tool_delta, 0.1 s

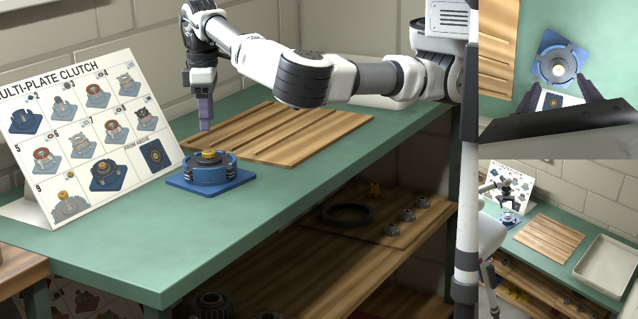R -98 508 1640, -1 100 0, -6 0 -100, 70. Base. Camera 649, -2 35 94, 100 6 0

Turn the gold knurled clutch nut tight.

R500500484500500500500 B500500500
